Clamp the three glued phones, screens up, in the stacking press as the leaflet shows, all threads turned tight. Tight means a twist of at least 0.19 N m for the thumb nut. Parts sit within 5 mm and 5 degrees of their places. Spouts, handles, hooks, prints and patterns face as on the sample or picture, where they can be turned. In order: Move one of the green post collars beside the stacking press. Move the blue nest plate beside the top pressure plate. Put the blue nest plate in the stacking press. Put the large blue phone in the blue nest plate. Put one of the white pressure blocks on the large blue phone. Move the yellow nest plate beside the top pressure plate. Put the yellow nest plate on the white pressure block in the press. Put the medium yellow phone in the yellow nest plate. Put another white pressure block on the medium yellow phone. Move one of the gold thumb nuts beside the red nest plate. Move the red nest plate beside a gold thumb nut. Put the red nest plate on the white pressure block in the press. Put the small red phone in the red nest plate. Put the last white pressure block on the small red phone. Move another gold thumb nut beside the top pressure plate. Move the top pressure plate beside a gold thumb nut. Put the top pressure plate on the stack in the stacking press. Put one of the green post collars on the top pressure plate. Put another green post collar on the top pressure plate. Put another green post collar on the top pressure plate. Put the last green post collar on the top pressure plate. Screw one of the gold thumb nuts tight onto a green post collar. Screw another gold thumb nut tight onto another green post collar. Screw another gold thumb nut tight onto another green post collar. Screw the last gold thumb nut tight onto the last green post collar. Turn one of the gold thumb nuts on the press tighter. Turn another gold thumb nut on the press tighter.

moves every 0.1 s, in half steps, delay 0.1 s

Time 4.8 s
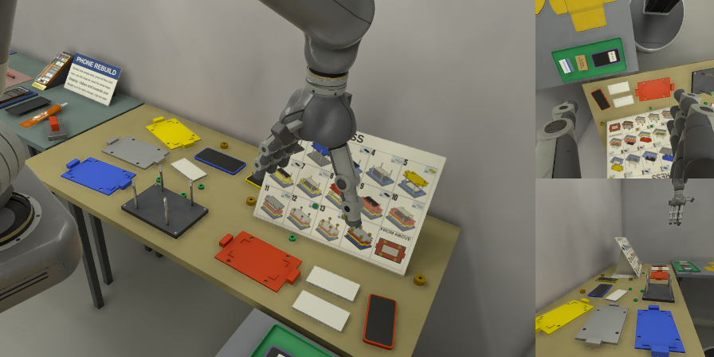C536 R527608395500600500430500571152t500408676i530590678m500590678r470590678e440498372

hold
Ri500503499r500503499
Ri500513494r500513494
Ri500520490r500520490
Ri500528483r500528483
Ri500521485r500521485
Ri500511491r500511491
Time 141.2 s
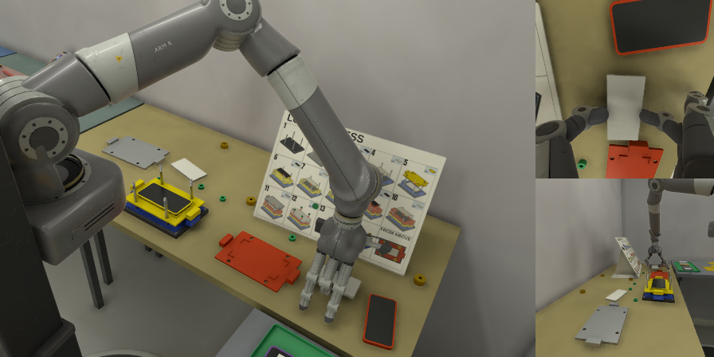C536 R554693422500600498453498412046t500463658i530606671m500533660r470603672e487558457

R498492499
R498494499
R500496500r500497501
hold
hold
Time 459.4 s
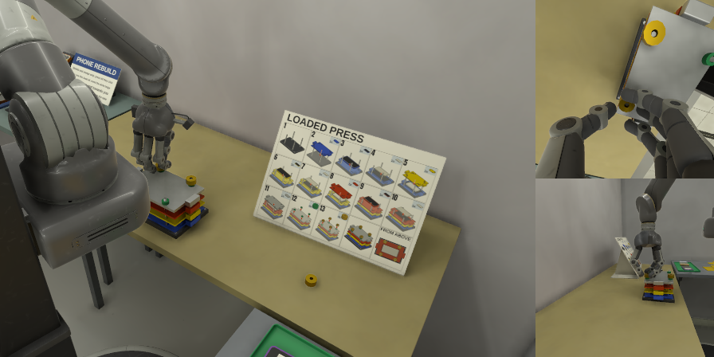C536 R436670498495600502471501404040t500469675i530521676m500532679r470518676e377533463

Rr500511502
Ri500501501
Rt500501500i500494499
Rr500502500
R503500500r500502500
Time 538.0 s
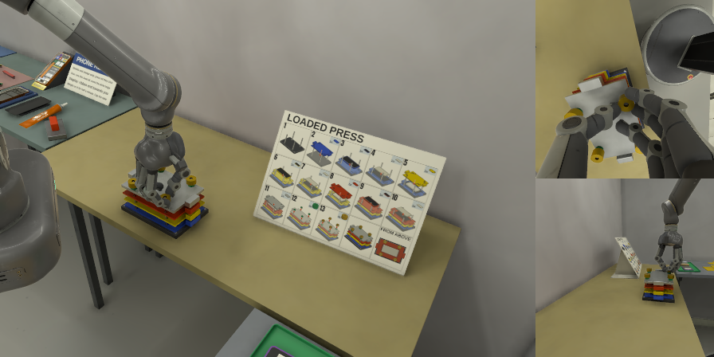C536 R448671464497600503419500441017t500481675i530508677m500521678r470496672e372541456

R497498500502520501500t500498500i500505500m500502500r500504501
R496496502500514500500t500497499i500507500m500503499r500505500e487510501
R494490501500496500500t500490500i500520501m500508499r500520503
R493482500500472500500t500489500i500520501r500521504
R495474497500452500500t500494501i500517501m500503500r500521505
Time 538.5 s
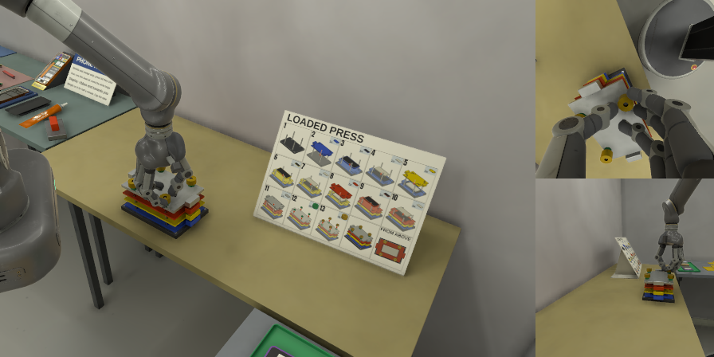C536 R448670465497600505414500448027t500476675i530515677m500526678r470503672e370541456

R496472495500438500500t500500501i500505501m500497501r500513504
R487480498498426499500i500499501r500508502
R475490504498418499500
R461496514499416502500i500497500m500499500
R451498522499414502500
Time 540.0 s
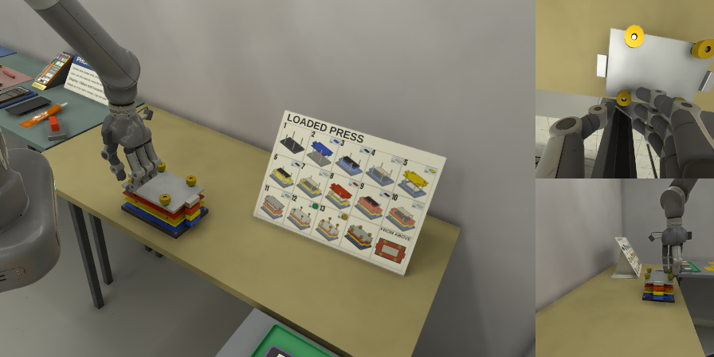C536 R425668473499600495594500466028t500473676i530524678m500524678r470524678e380520441

R504512498500480500500t500505500i500495500m500494500r500496500
Rt500505500i500495500m500494500r500496500
Rt500500499i500495500m500494500r500496500
Rt500499500i500494500m500494500r500495500
Ri500494500m500499499
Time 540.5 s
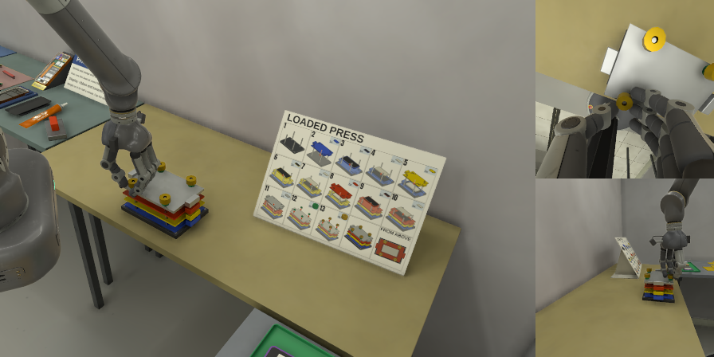C536 R425670473499600495598500479017t500477676i530517678m500517679r470519678e382520442

Ri500494500r500495500
Ri500494500r500495500
Ri500499499r500495500
Rr500495500
Rr500495500
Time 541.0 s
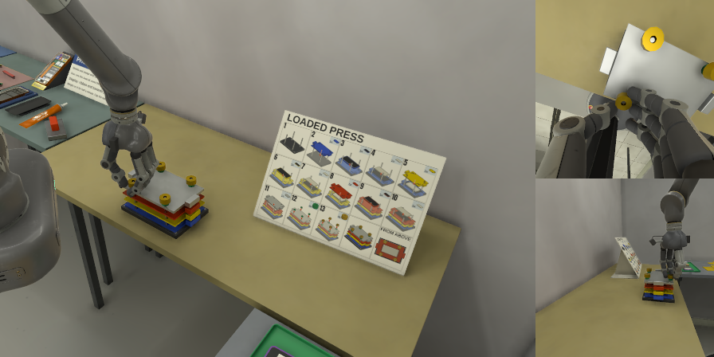C536 R426670473499600495598500479017t500476676i530513679m500517678r470512678e382520442

Rt500505498i500496498m500498499r500498499
Rt500516494i500490496m500492497r500494497
Rt500525489i500484494m500486495r500490495
R500498500500502500500t500525489i500484494m500486495r500490495
R500498500500512500500t500518492i500487495m500489496r500496498
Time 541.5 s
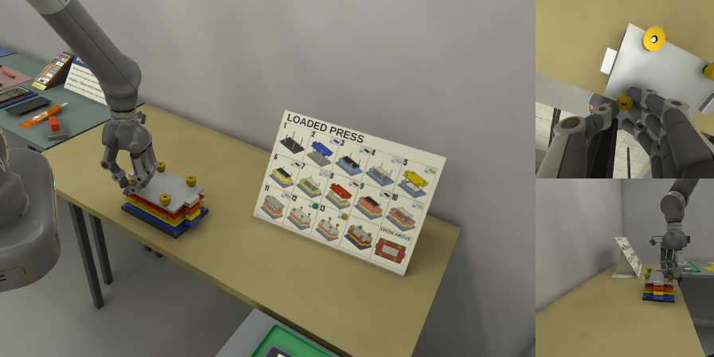C536 R425671473499600495598500478012t500480675i530512678m500516678r470502674e381520442

R500498500500526500500t500517493m500488496e483508503
R497498500500542500500t500519491i500486494m500486495
R496498502500552500500t500522490i500484494m500485495r500499500
R498498503502546501500t500524488i500483493m500483493r500497499
R498498503502534501500m500485494
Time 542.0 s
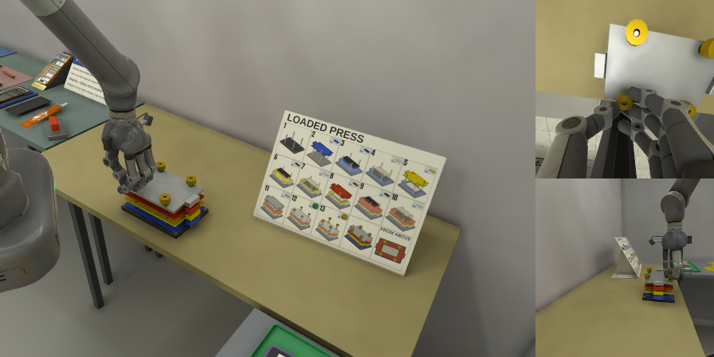C536 R424671473498600495586499448010t500481675i530512678m500515678r470499673e376523443

R500498503500520500500
hold
hold
R503498502500510503500t500518492i500488495m500489495
R503498502500518503500t500506498i500496499m500496499
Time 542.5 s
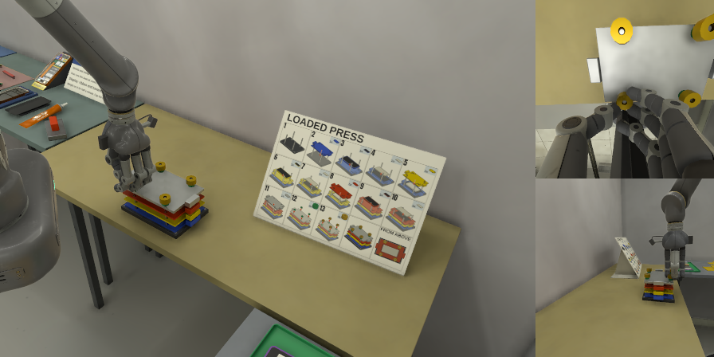C536 R424671473498600496580499440009t500482674i530512678m500515677r470497672e375523443

R502498504500522500500t500499500i500501500m500501500r500501500
R502498501500522500500t500498500i500502500m500502500r500503500
R500498500499520502500t500498499i500504500m500502499r500504500
R501498498499518502500t500497499i500505500m500503499r500505500
R501490498500506500500t500490500i500515500m500509500r500520504
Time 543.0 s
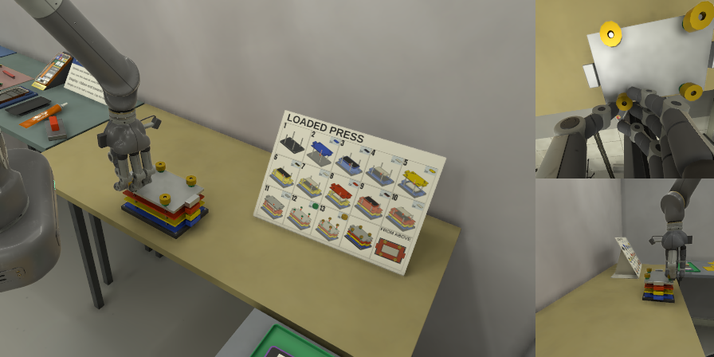C536 R424670474496600496569500428018t500477675i530513678m500518678r470500672e374524444

R501482498500492500500t500489501i500515500r500522505
R500474500500486500500i500510500r500520504
R502472501500486500500t500499500i500503500m500502500r500512502
R505480506500486500500t500503500
R512490518500486500500t500504500i500499500r500503501
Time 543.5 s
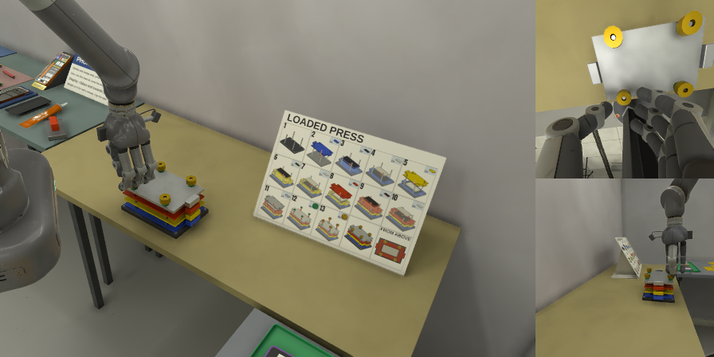C536 R424665474497600496574500433035t500468676i530527678m500527678r470524677e375520440

R522496532500482500500
R529500542500476500500
R535500548500472500500e521522529
R537500552500472500500
R532500552500472500500
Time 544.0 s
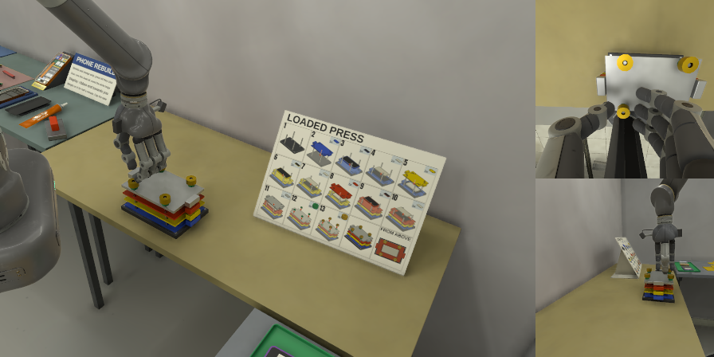C536 R432664484498600495587500451032t500471676i530527678m500527678r470526678e380525446

R531500546500474500500
R525500534502478501500
R517506521502484501500
R509516511501486498500
R502526504501486498500t500504500i500496500m500496500r500496500
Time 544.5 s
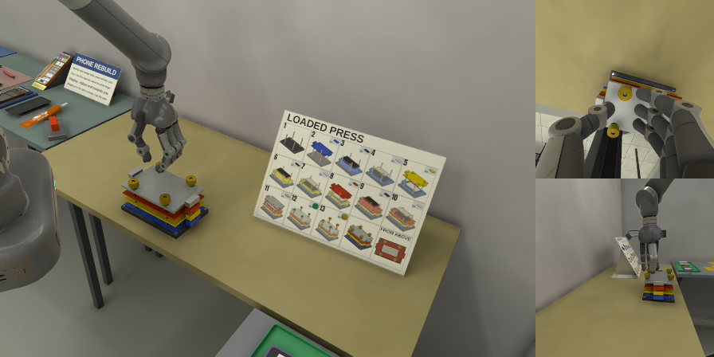C536 R438665494498600495595500470032t500471676i530527678m500527678r470526678e385529451

R500526500502488501500
R501522498502488501500t500504500i500495500m500496500r500495500
R501512498t500504500i500495500m500496500r500495500
Rt500504500i500495500m500496500r500495500
Rt500504500i500495500m500496500r500495500
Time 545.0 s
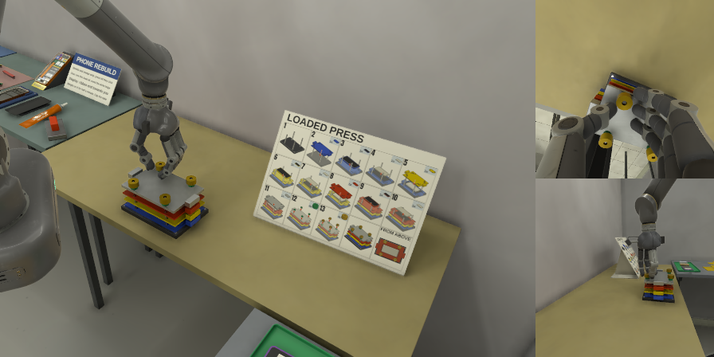C536 R438671494499600495598500479022t500476676i530521678m500521678r470520678e387530452

Rt500504500i500495500m500496500r500495500
Rt500499500i500495500m500496500r500495500
Rt500499500i500495500m500495500r500495500
Ri500499500m500501500r500495500
Ri500501500m500501500r500495500
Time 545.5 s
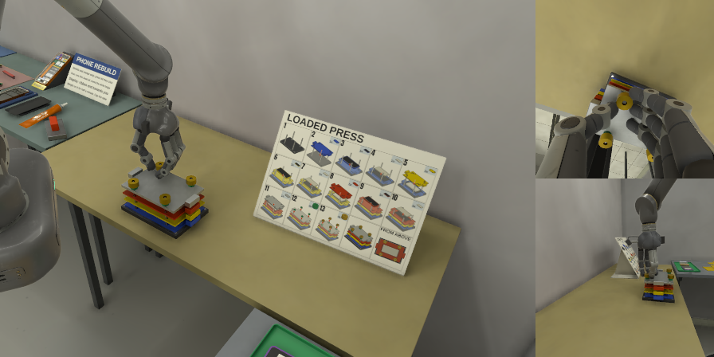C536 R438670494499600495598500479017t500477676i530515678m500518678r470514678e387530452

Rr500495500
Rt500505498i500497499m500497499r500498499
Rt500515494i500491497m500491497r500494497
Rt500517493i500490496m500490496
Rt500517493i500489496m500489496r500494497
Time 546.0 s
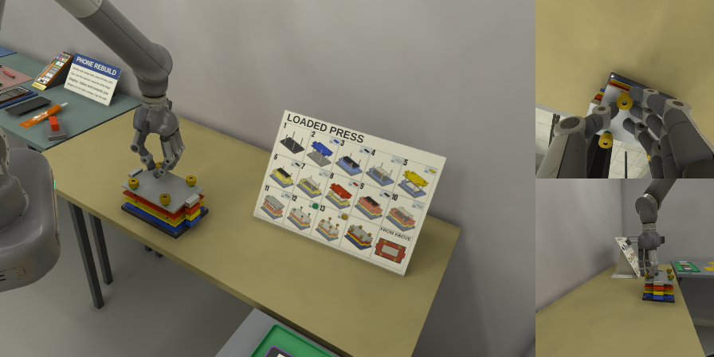C536 R438671494499600495598500479013t500480675i530514678m500517678r470506676e387530452

Rt500520491i500487495m500488495r500494497
R500498500500512500500t500522490i500486494m500486495r500494497
R499498502500526500500t500524488i500484493m500485494r500495497
R499498502500542500500
R498498503500552500500i500483493m500484494r500498499
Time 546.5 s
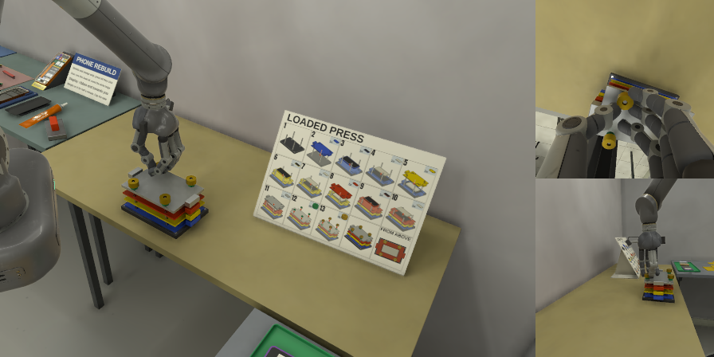C536 R438671494498600495594500466010t500482674i530514678m500516677r470498672e385532453

R500498503500546500500t500523489r500499500
R500496503500536500500i500485494e482512505
R502498501500522500500
hold
hold
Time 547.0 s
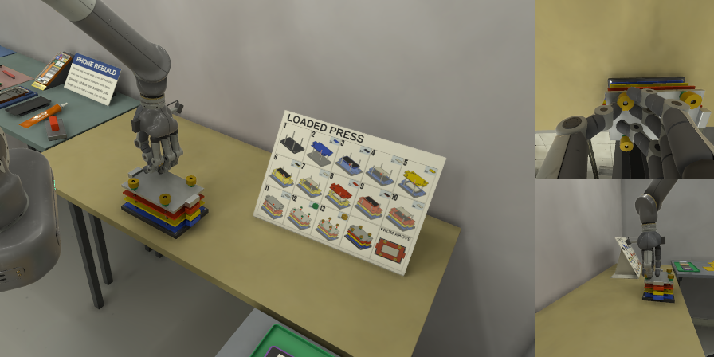C536 R437671495498600496580500441011t500482674i530512677m500517678r470497672e381534454

R504498498499510502500t500518492i500489496m500486495
R501498498500516500500t500506498i500496499m500495499
R501498498500522500500t500499500i500501500m500501500r500501500
R502498497502524501500t500498500i500503500m500501500r500502500
R501498496502522501500t500498499i500505499m500502499r500504500
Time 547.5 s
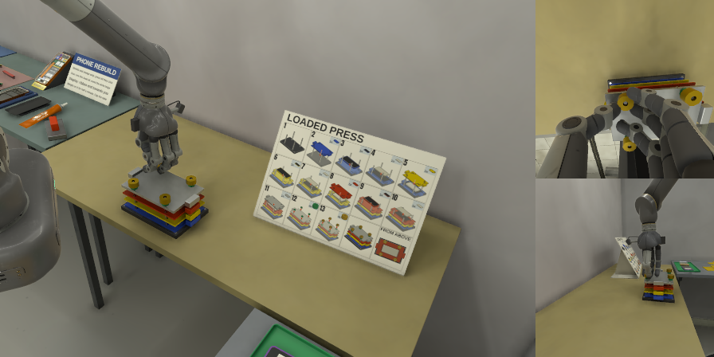C536 R437671495497600496574500433016t500480675i530511677m500520679r470497672e380535454

R500496497500518500500t500497499i500507500m500503499r500505500
R501490496499508502500t500491500i500516501m500508499r500520504
R501482498500498500500t500489501i500514501m500506500r500523505
R503474500500494500500t500492501i500508501r500520505
R501472498500492500500t500499501r500512503
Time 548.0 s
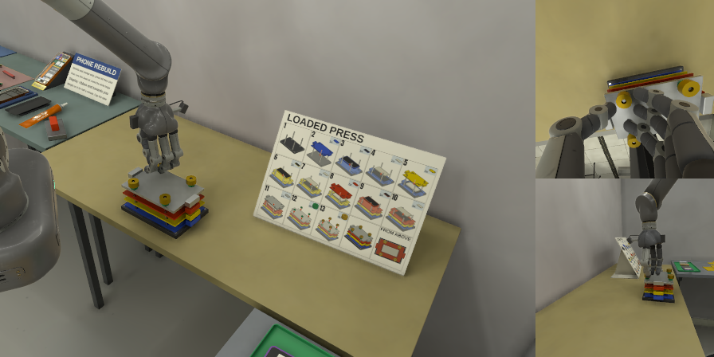C536 R437668495496600497570500428033t500470675i530526678m500526678r470517676e380532453

R509480494500492500500
R520490485498492499500i500499500r500503501
R536496476499488502500
R549498471499484502500t500501500
R558500465500484500500r500501500
